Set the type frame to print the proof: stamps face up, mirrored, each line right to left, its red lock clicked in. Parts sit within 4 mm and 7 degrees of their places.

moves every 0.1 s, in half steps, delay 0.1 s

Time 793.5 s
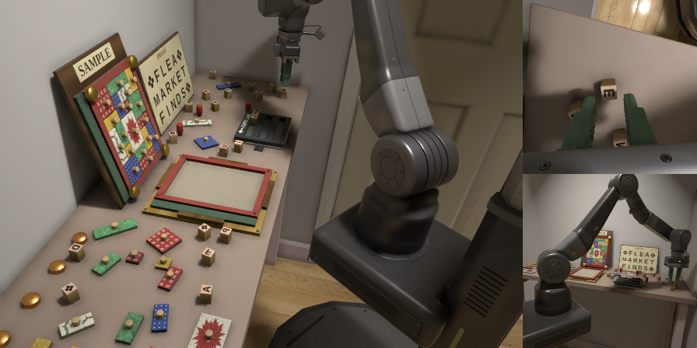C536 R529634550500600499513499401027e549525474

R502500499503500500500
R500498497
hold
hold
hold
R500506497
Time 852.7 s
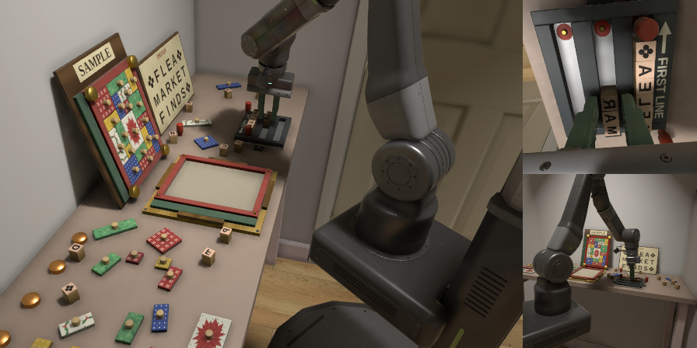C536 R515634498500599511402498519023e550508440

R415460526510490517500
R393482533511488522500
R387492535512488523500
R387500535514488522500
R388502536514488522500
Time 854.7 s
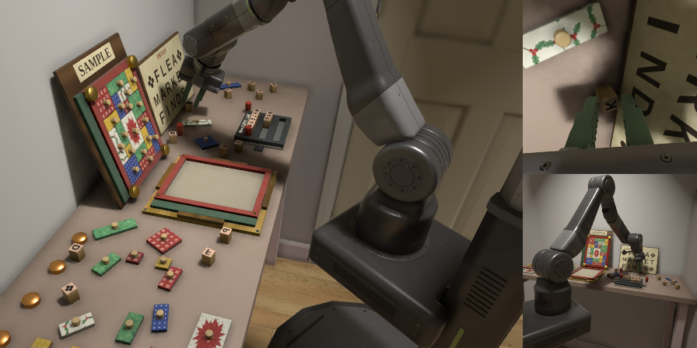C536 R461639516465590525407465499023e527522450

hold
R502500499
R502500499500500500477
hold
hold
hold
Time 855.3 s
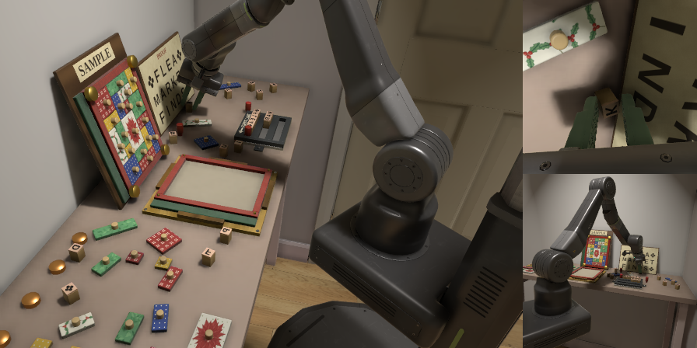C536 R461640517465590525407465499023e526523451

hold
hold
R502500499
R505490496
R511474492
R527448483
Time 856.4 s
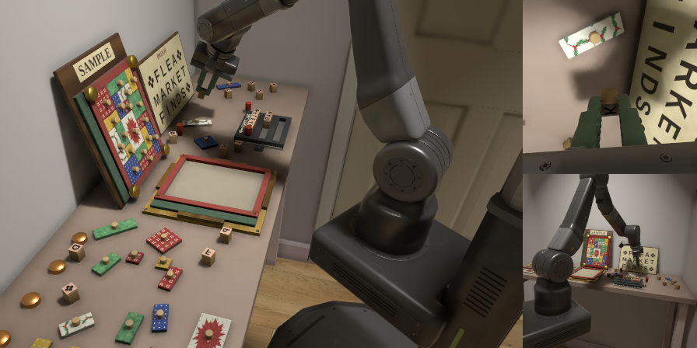C536 R474625510468591526406467502016e540512441

R592494461497512490500
R592498461499512491500
R594500462500512490500
R592504463499512488500
R588512464499512488500
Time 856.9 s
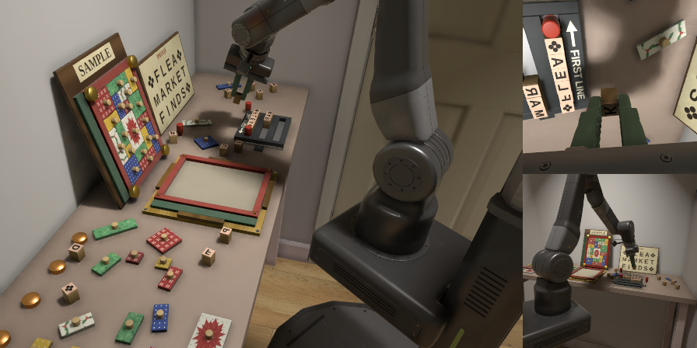C536 R498623500479594528404475512016e554505432

R577520467499510491500
R551526478501506494500
R525526490
R508516497499502498500
hold
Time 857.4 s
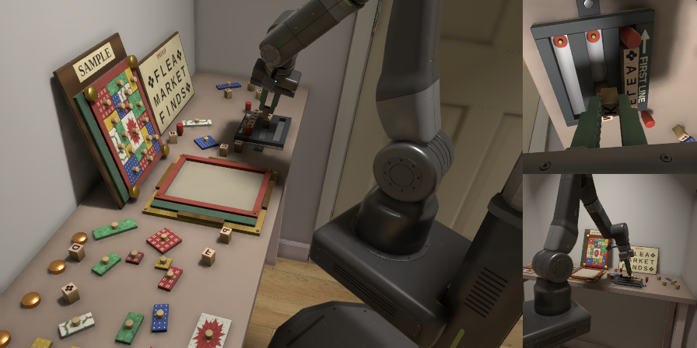C536 R515628493487595529404481519016e559503429

R502500499500500500500
hold
hold
R499500498499500496500
R499500498496500491500
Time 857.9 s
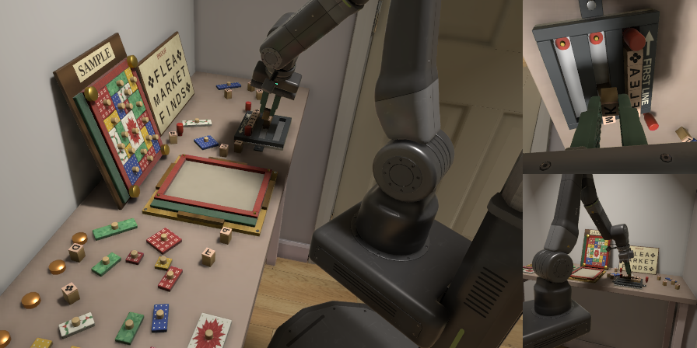C536 R515629493488595529404482519016e559503429

R500500500495500489500
R500500500493500487500
R500502497495500486500
R502502499496500488500
R502510499497500492500
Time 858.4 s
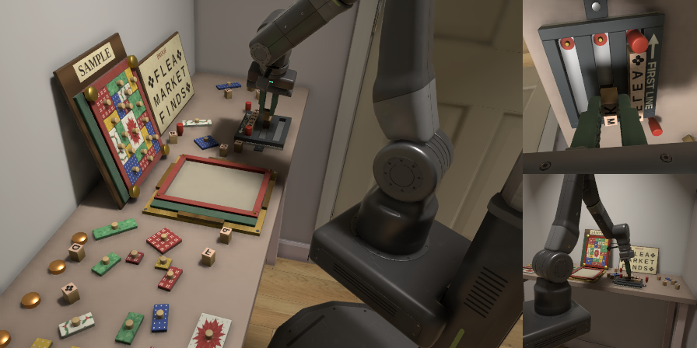C536 R515629493498597525402493520016e555504431

R500516500496500495500
R500520500498500497500
R502522499498500497500
R502522499
R502520499
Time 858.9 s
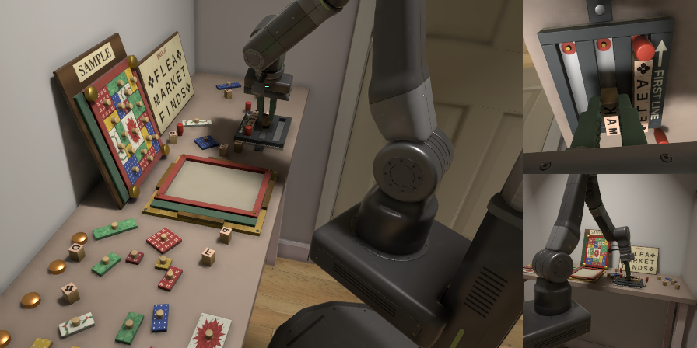C536 R515634493503598522402499520016e550506434

R501516502
R501512502
R502506503
R502502503
hold
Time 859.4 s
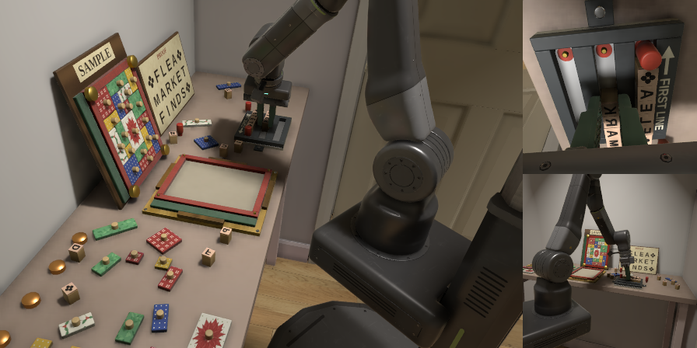C536 R515638493503598522402499520016e547508436

hold
R500500500500500500511
hold
hold
hold
R502496499
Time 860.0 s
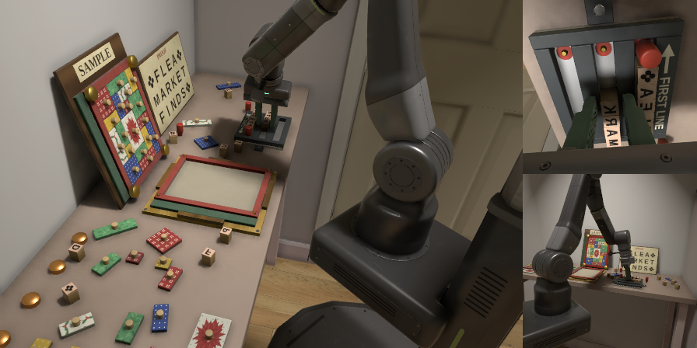C536 R515638494503598522402499520027e547508437

R502484499
R502470503
R504452522500508503500
R507442547496516505500
R510454579493528507500
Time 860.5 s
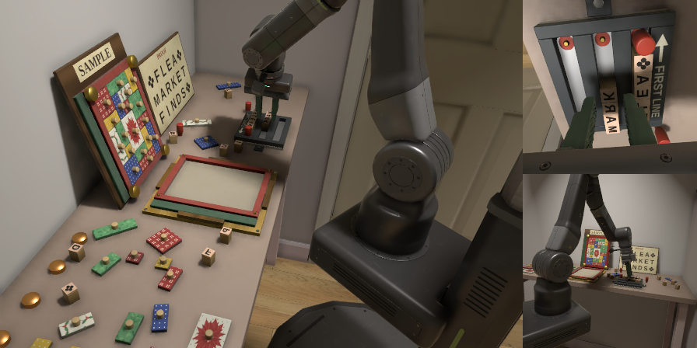C536 R515632496503598522402498522027e551506435

R512474602490536507500
R511492615490540507500
R512498617490542507500
R514500616490542507500
R514500616489542505500
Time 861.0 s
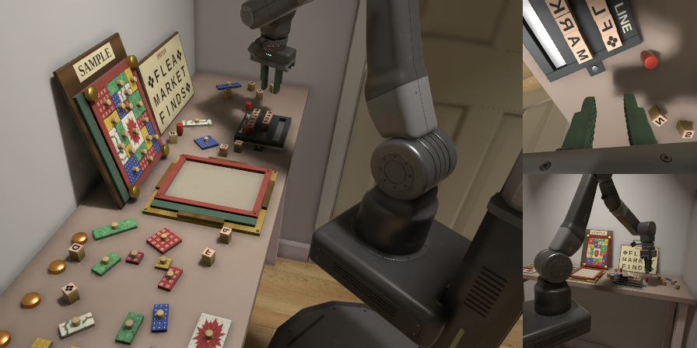C536 R517625522502599512415495552027e550511450

R514502616491542504500
R513506614491542504500
R511520598492536503500
R510536579494530502500
R507538547497518502500
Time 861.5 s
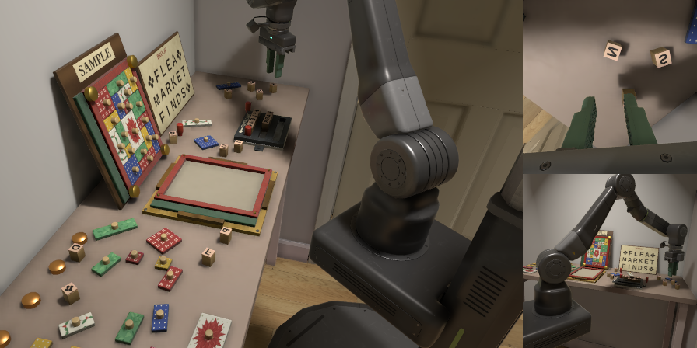C536 R520628552500600502440499580027e546526474

R501530519
R500514503502502499500
hold
hold
hold
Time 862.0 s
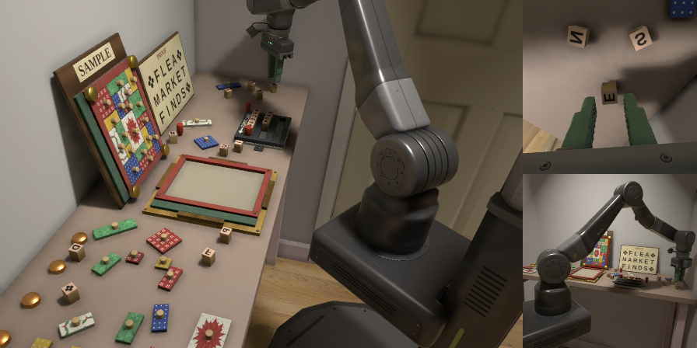C536 R521634559500600500448500585027e545532481

hold
hold
R499498496
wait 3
R500506497
R500516497
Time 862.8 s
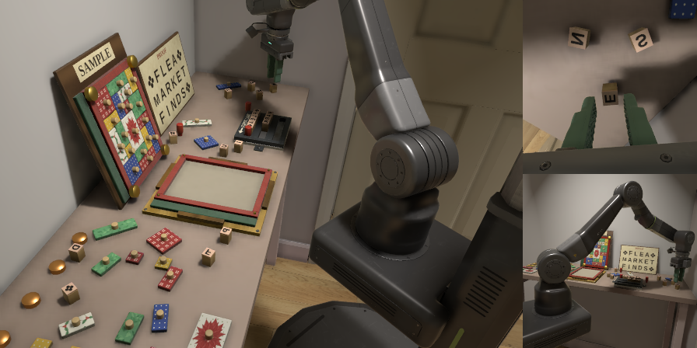C536 R521634559500600500448500585027e545532480

R499524498
R499524498
R500520497
R500512497
hold
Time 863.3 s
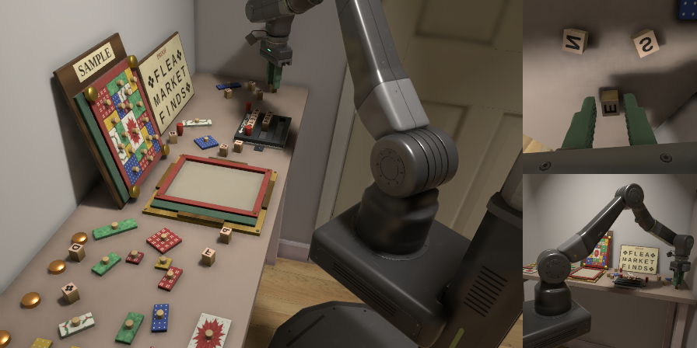C536 R521640559501600500448500585027e543534482

hold
R502498499500500500473
hold
hold
R499498498
hold
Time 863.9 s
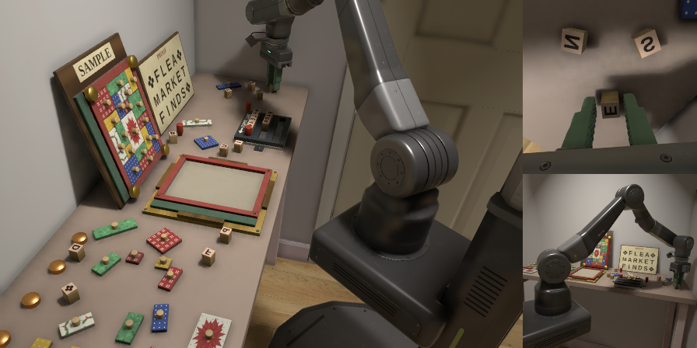C536 R521641559500600500448500585027e543535482

hold
R500496497
R500486497
R499468496
R498442487501496502500
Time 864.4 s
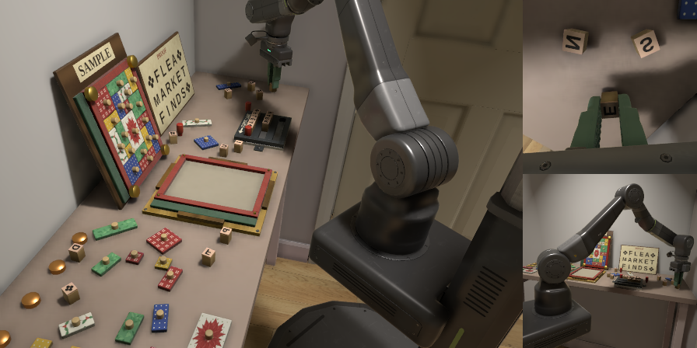C536 R521639559501600500448500585016e544534482

R499424471500490500500
R495432442500480500500
R491450413500472500500
R489472395500466500500
R489488392499464498500
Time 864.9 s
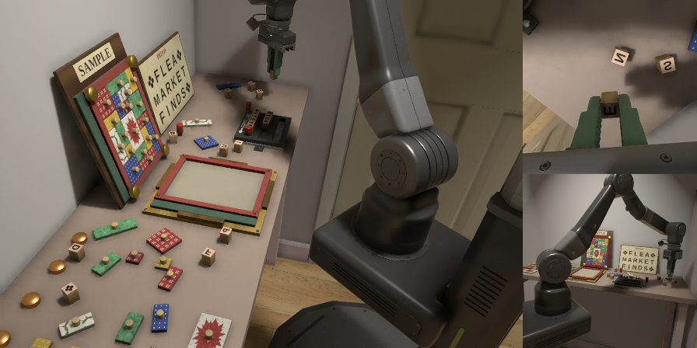C536 R520624545500600501434499575016e547523469

R489498392497464500500
R488500391498464501500
R489500389500464500500
R489498389500464500500
R489500392498464501500
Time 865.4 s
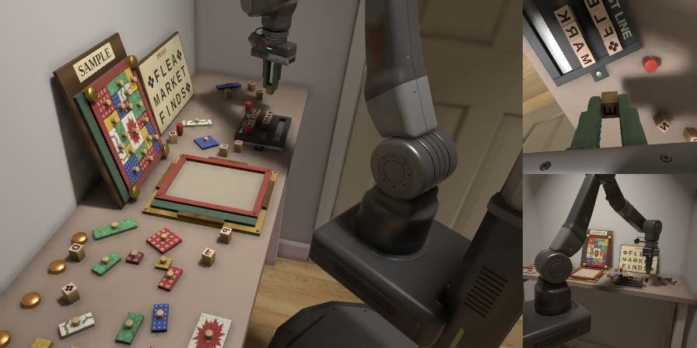C536 R517623515500600501413500549016e550511450

R490504394498464501500
R490514401499468498500
R493526414500472500500
R495532445498482501500
R497528475498492501500
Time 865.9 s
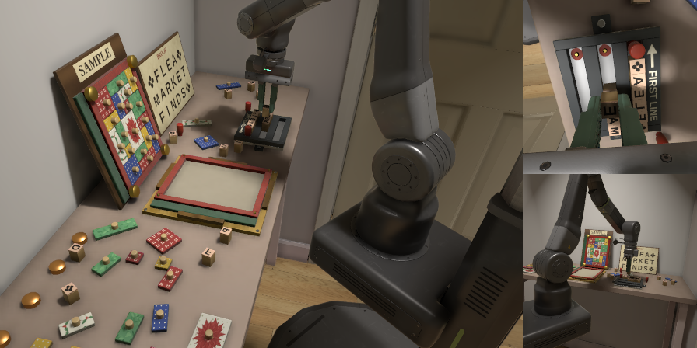C536 R514628490500600501402500521016e554506436

R500516493
hold
hold
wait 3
R501500502
hold
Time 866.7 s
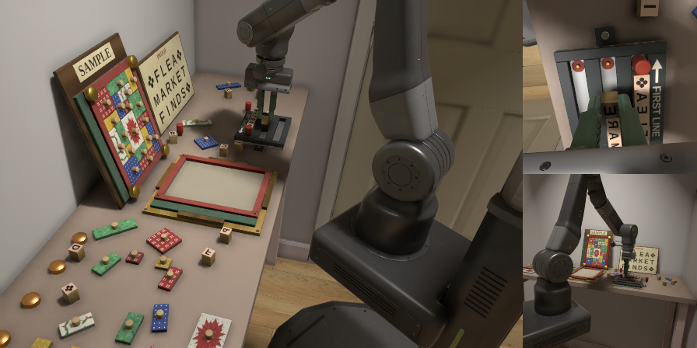C536 R514631488500600500402500520016e552506436

hold
hold
R502506499
R502514499
R500520500
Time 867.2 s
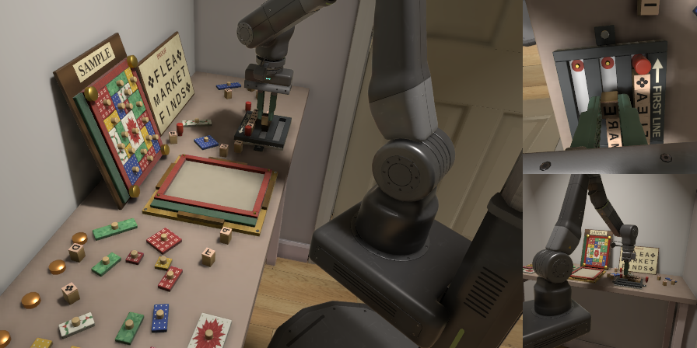C536 R514632489500600500402500520016e552506436

R500522500
R502522499
R503520500
R501516502
R501512502
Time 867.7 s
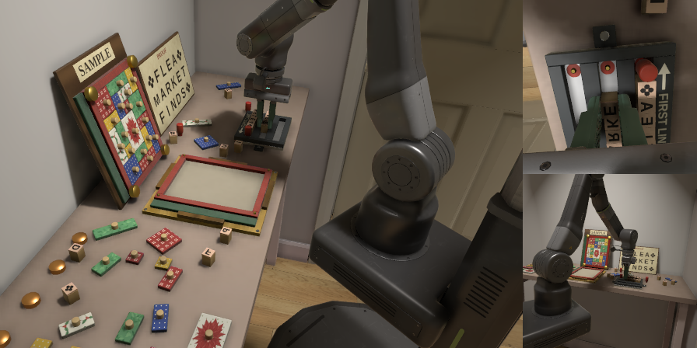C536 R514638489500600500402500520016e548508439

R501506502
R502502503
hold
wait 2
R502498499500500500511
hold
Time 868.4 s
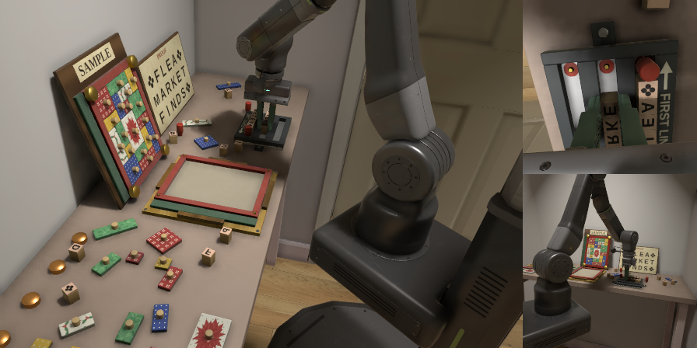C536 R514639490500600500402500520016e547509441

hold
hold
R502492499
R502480499
R496460508500496500500
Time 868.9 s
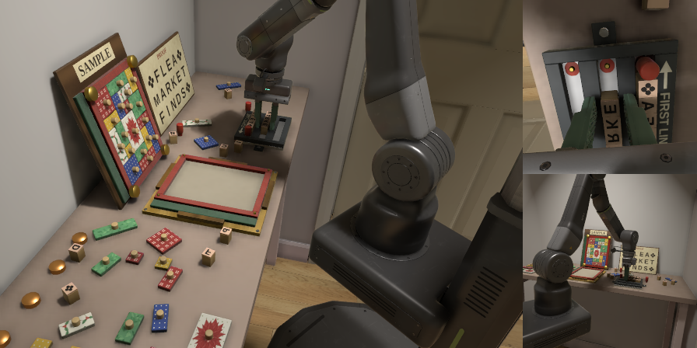C536 R514638490500600500402500520027e548509440

R487440527500488500500
R476442549500478500500
R465460572500470500500
R457482588500464500500
R454494594500460500500
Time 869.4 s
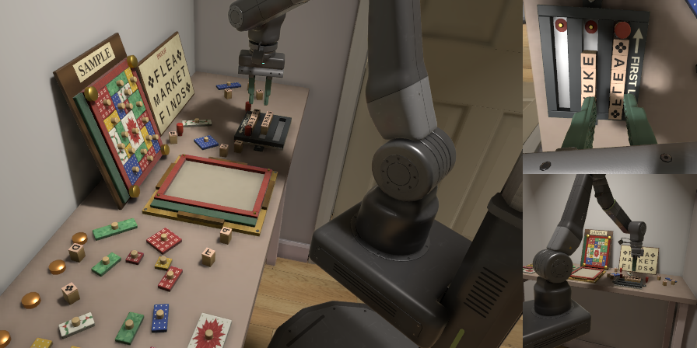C536 R508626502500600499400500502027e549508441

R454498594502460499500
R454498594503460500500
R454500594501460502500
R456504593500460500500
R457514588500464500500
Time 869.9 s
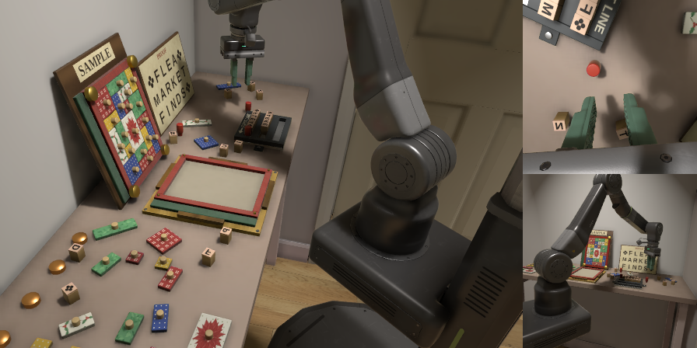C536 R495626528500600500407500465027e538519457

R462530577501468502500
R472538554501476502500
R487536527501486502500
R496522508
R500510500
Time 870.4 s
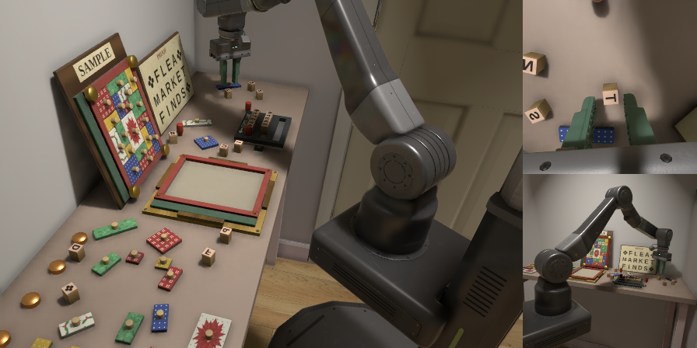C536 R487634543500600499417500445027e529533471

hold
R502498499
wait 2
R500506497
R499516498
R499522498
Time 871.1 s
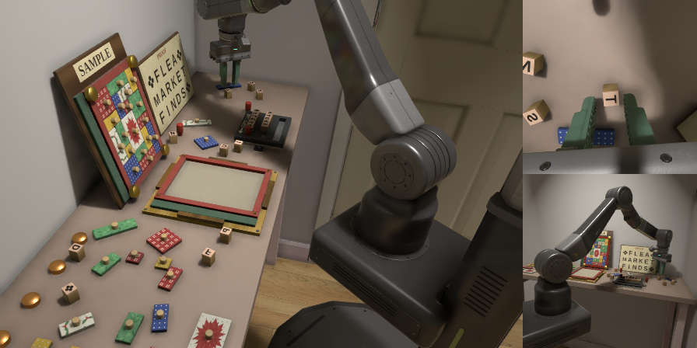C536 R487635543500600500417500445027e529534471

R502524499
R502520499
R502514499500500500473
hold
hold
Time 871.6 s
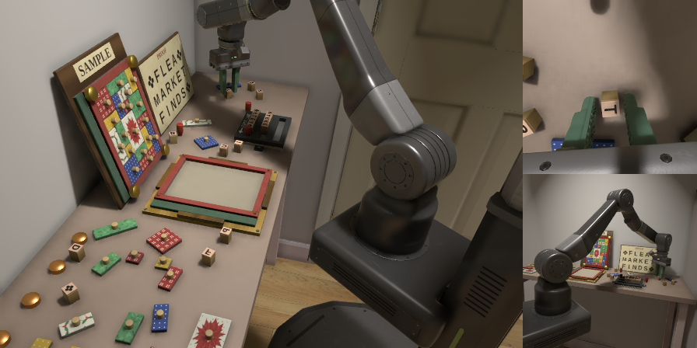C536 R487641543500600500417500445027e528536473

hold
hold
R500486497
R502468496
R506440488502504499500
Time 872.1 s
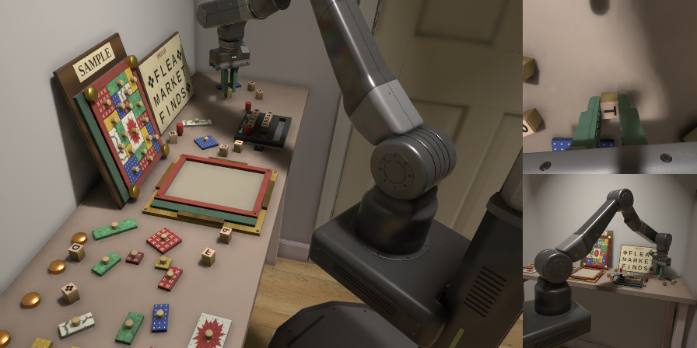C536 R487639543500600500417500445016e528536473

R512424472500510500500
R526430440500522500500
R539452413500534500500
R544474397500538500500
R548490392499540498500
